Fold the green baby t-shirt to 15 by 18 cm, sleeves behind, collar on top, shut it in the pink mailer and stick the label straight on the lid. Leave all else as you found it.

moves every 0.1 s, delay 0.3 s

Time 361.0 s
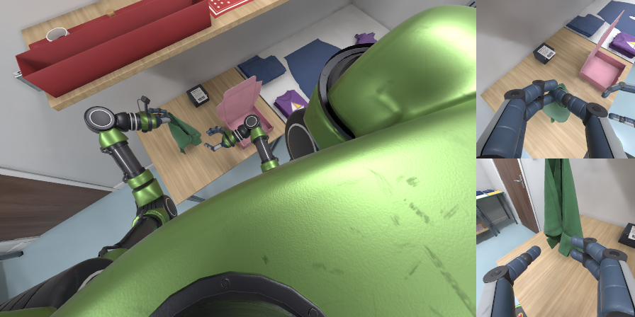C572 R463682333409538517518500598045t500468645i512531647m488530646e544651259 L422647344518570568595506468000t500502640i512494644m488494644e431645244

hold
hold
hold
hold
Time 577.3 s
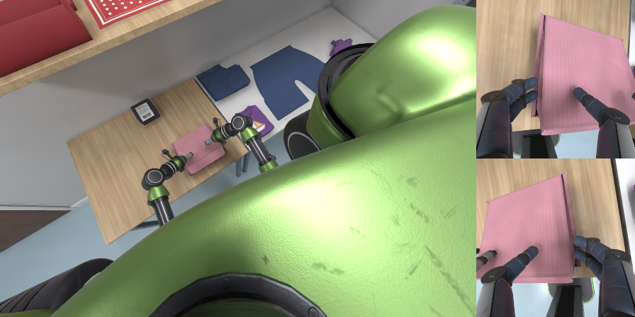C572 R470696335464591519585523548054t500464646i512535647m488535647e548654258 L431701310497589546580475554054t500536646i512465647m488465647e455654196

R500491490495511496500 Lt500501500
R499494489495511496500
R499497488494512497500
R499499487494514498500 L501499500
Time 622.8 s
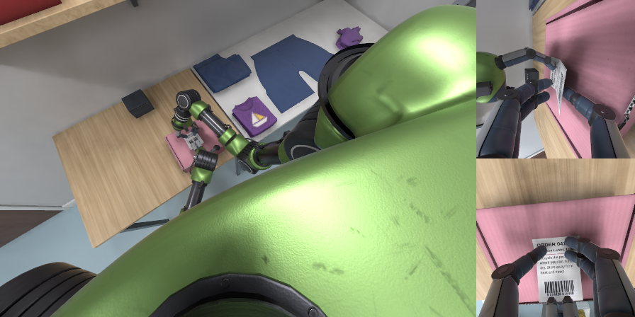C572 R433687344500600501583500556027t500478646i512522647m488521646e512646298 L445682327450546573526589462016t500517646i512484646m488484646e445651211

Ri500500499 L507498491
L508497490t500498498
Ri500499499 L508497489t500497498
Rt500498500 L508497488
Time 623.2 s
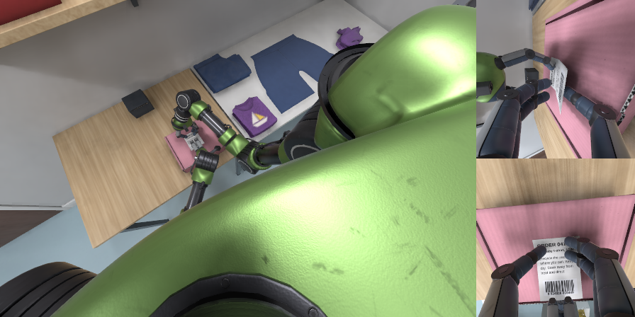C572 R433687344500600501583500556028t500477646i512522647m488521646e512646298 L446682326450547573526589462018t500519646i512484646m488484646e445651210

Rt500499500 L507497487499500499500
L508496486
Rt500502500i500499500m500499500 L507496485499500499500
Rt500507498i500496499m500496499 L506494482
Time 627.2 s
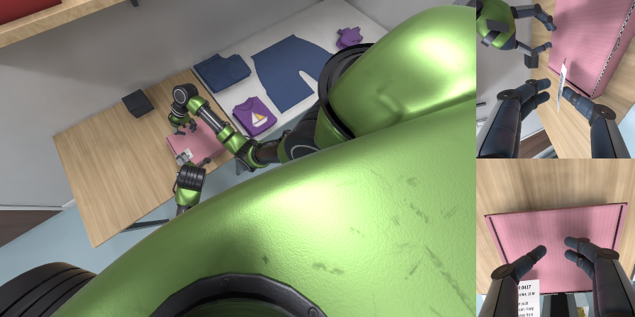C572 R433680345500600501583499556027t500477646i512522647m488521647e510645300 L439666303447554565535584459016t500517645i512484646m488484646e441649196

R496488508 L507501517502501501500
R496490507 L507501517
R496490506 L506502517502501501500
R497493504 L504503517
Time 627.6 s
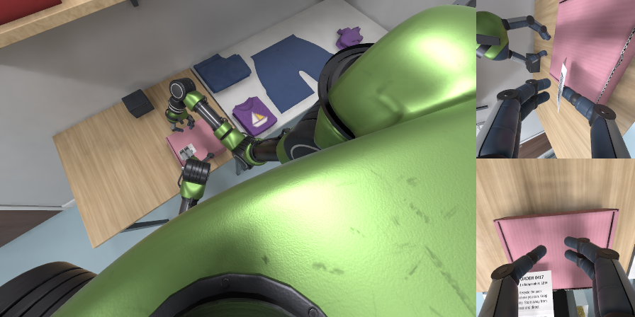C572 R431676347500600501583499556027t500477646i512522647m488521647e508643303 L442666308447553566534585460016t500517645i512484646m488484646e442650201

L503503517501502501500
L502503517
L501504517502501501500t500501500
L500504516t500501500
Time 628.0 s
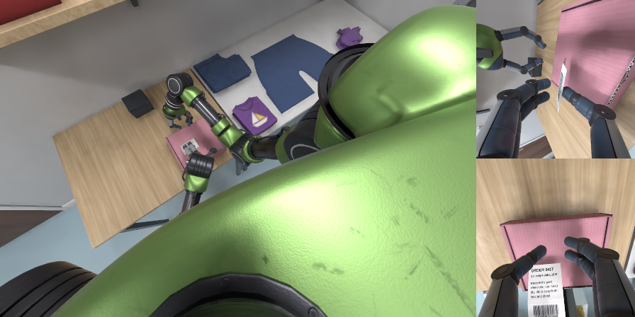C572 R430672350501600501583499556027t500477646i512522647m488521647e506642305 L444667315447551568533586462016t500517645i512484646m488484646e444651206

L499504515t500501500
L499504515501501500500t500500501
L499504514501501501500
L499504512501501501500
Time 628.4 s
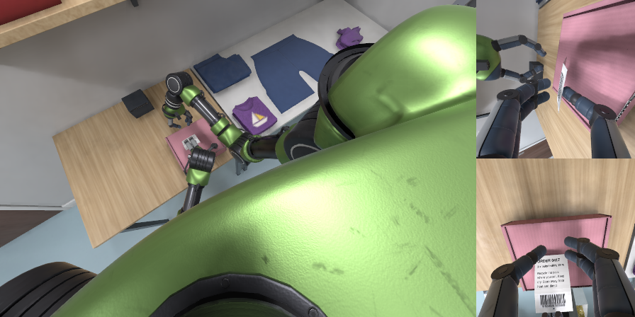C572 R429672350501600501583499556027t500477646i512522647m488521647e505641305 L444668322447549570531587463016t500518645i512484646m488484646e445651211

L499503510
L499502508
hold
Lt500499499
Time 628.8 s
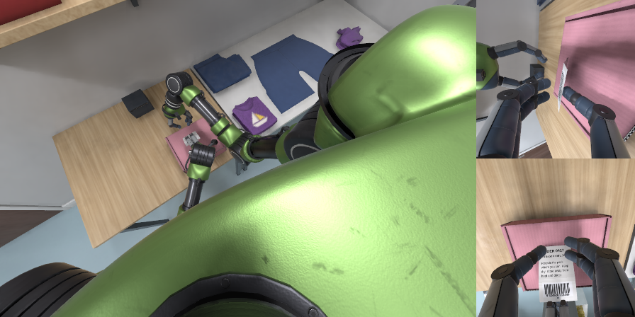C572 R429672350501600501583499556027t500477646i512522647m488521647e505641305 L444670327447548570530588463017t500518646i512484646m488484646e446651214

hold
hold
hold
hold
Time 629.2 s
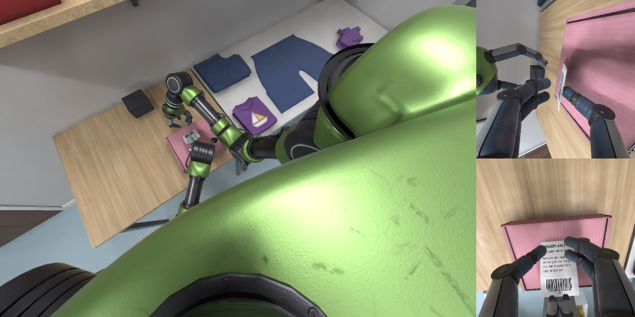C572 R429672350501600501583499556027t500477646i512522647m488521647e505641305 L443671329448548571530588463017t500518646i512484646m488484646e447651216

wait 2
Lt500501500
Rt500498500i500502500m500503500
Rt500494500i500506500m500507500 L501500499
L501501499
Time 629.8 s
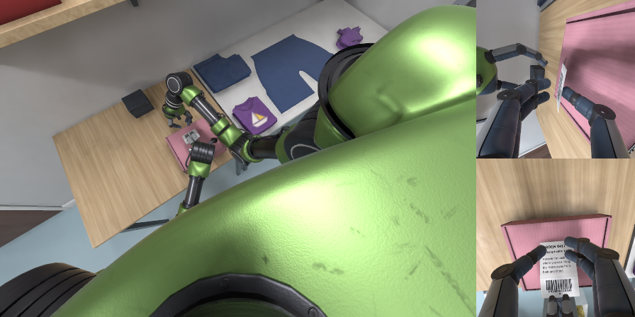C572 R429672350501600501583499556027t500477646i512522647m488521647e505641305 L443671329448548571530588463016t500517645i512484646m488484646e447651216

L501503499
L500504499500501500500
L500504499
L501503499
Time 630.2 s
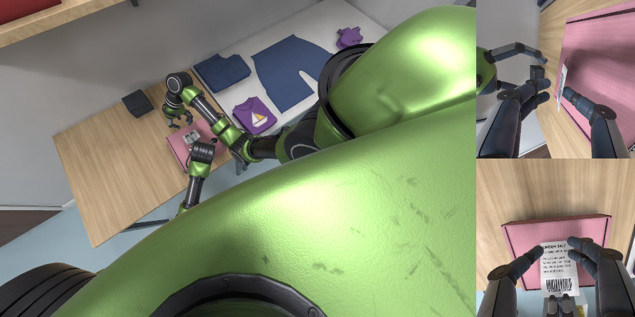C572 R429672350501600501583499556036t500473646i512526647m488526647e505641305 L443671329448548571530588463016t500518645i512484646m488484646e447651216

L501503499
L501504498
L501504498t500499500
L502504498499500499500
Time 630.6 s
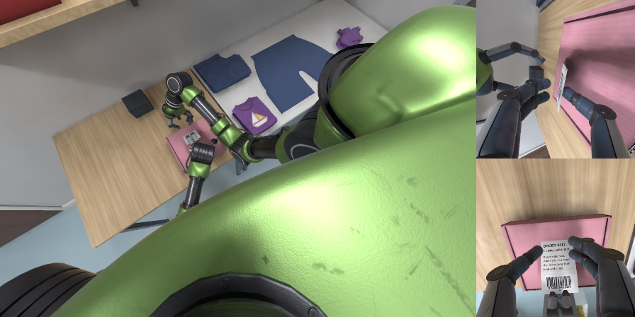C572 R429672350501600501583499556039t500471646i512527647m488528647e505641305 L443672329448548571530588463016t500518645i512484646m488484646e446651215

L502504497498500498500
L502503497496500498500
L502503497496500498500
L502503497496500497500
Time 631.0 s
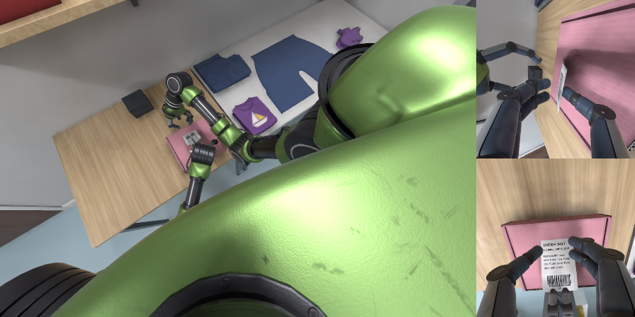C572 R429672350501600501583499556039t500471646i512527647m488528647e505641305 L444674329448548571531587462016t500517645i512484646m488484646e446651215

L502504497495500497500
L502504497495500497500
L502505497495500497500t500501500
L501505498495500497500
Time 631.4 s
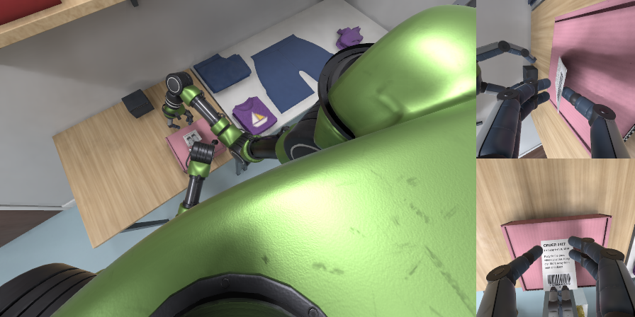C572 R429672350501600501583499556039t500471646i512527647m488528647e505641305 L444676328450553568533584458016t500517645i512484646m488484646e446651216

L501505498495500497500
L501504498495500497500
L501504498496500497500
L500504499496500497500
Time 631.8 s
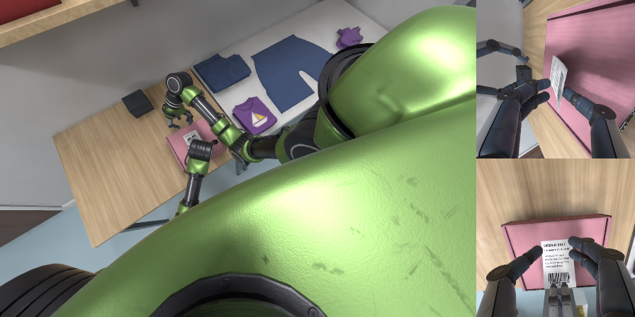C572 R429672350501600501583499556039t500471646i512527647m488528647e505641305 L445677327452559565536581454016t500517645i512484646m488484646e447651217

L500505499496500497500
L500505499496500497500
L501505499496500497500
L500504500497500498500t500500501
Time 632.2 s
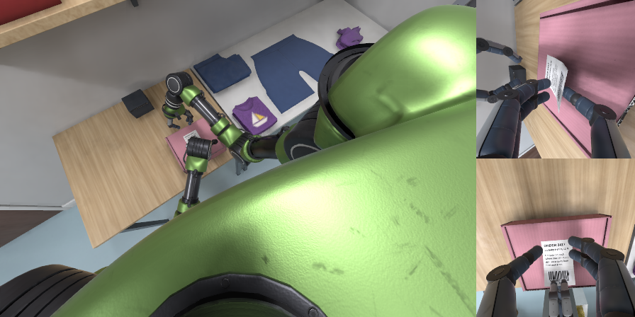C572 R429672350501600501583499556039t500471646i512527647m488528647e505641305 L445679327454564562539577449016t500518645i512484646m488484646e447651219

L500503500497500498500
L500503500
L500503500498500499500t500499500
L500503499498500499500
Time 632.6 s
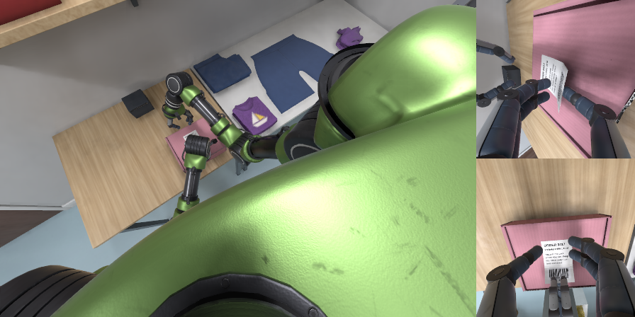C572 R429672350501600501583499556039t500471646i512527647m488528647e505641305 L445681327457568559542573446017t500518646i512484646m488484646e447651221

L500503499498500499500
L500502499498500499500t500499499
L500502500
hold
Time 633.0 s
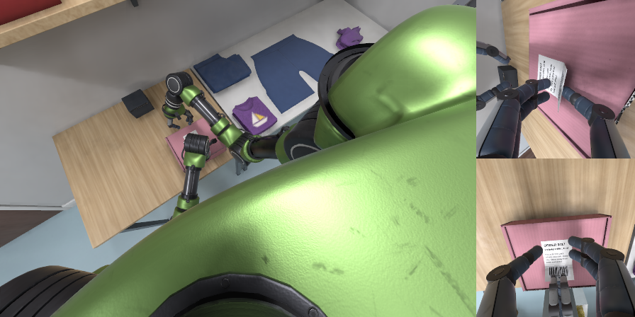C572 R429672350501600501583499556039t500471646i512527647m488528647e505641305 L445683327458571556543570443016t500517646i512484646m488484646e447651222

L501500499
Lt500501500
hold
hold
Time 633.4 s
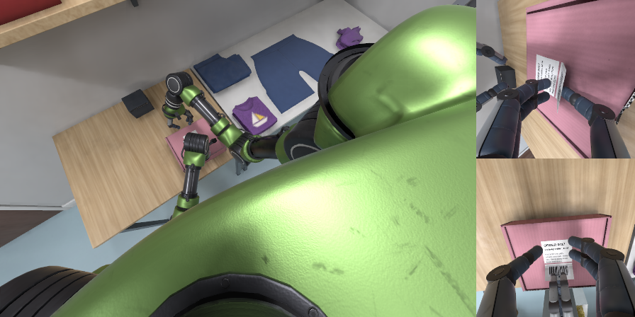C572 R429672350501600501583499556039t500471646i512527647m488528647e505641305 L445684327458572555543569442015t500516645i512484646m488484646e448651223

hold
hold
hold
hold
